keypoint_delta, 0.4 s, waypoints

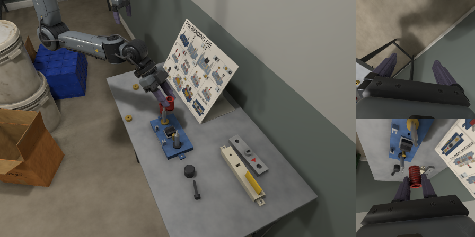R -39 625 622, 52 79 -33, 54 0 84, 31. L -320 665 1338, 0 100 0, 49 0 87, 94. Base. Camera 818, 0 76 65, 100 1 0

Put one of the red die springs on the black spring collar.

R526515427501499503494500485 L500500500 B500500500
